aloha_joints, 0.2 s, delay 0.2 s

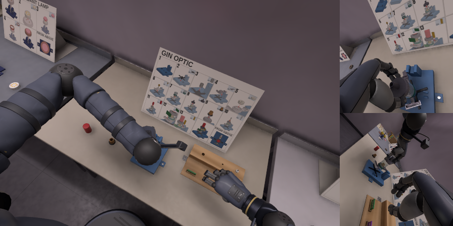R joints 114 67 -147 113 6 25 46, 455 -196 1032, 31 37 -87, 5 91 40, 24, tips 15 27 124, 24 66 126, 6 66 126, -10 40 66, -21 39 60. L joints 83 20 -101 116 52 -108 136, 452 66 1015, 1 0 -100, -77 -64 0, 43, tips 15 -17 124, 24 -75 126, 6 -75 125, -10 -42 56, -22 -42 51. Torso joints 804. Camera 216 -89 1647, 53 22 -82, 53 -84 12
[1.446, 0.342, -1.763, 2.026, 0.916, -1.893, 2.369, 0.45, 0.015, -0.017, 0.124, 0.024, -0.075, 0.126, 0.006, -0.075, 0.125, -0.010, -0.042, 0.056, -0.022, -0.042, 0.051, 1.984, 1.163, -2.560, 1.971, 0.109, 0.444, 0.807, 0.25, 0.015, 0.027, 0.124, 0.024, 0.066, 0.126, 0.006, 0.066, 0.126, -0.010, 0.040, 0.066, -0.021, 0.039, 0.060, 0.804]

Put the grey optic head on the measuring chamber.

[1.444, 0.347, -1.765, 2.025, 0.912, -1.886, 2.363, 0.29, 0.017, -0.032, 0.122, 0.023, -0.067, 0.124, 0.006, -0.067, 0.123, -0.010, -0.043, 0.055, -0.021, -0.041, 0.052, 1.985, 1.163, -2.560, 1.972, 0.108, 0.444, 0.807, 0.24, 0.015, 0.027, 0.124, 0.024, 0.066, 0.125, 0.006, 0.066, 0.126, -0.010, 0.040, 0.066, -0.021, 0.039, 0.059, 0.804]
